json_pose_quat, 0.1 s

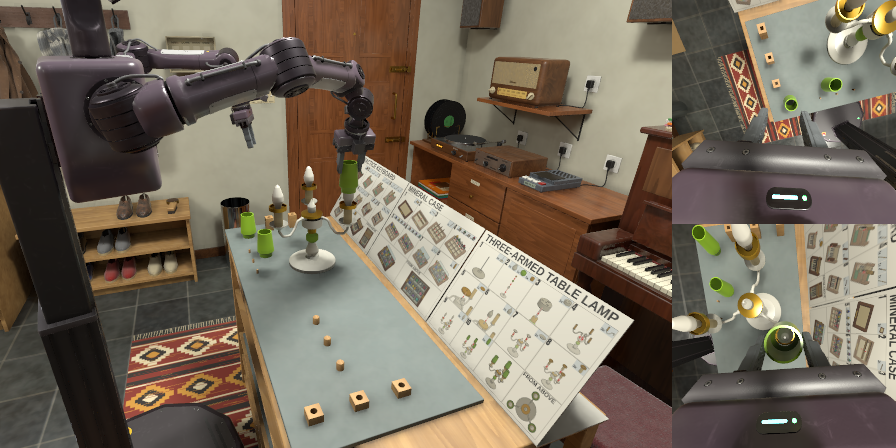R 663 -66 365, 9 33 -94, 97 -23 1, 51. L 530 361 369, 17 -11 -98, -53 -85 0, 46. Base. Camera -22 -1033 714, 50 76 -41, 84 -55 1
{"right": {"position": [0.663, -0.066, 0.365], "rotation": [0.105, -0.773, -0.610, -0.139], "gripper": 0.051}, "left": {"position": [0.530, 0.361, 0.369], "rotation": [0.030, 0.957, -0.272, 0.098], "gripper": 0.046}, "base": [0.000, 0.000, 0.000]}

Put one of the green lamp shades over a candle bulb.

{"right": {"position": [0.664, -0.066, 0.340], "rotation": [0.105, -0.774, -0.609, -0.139], "gripper": 0.041}}
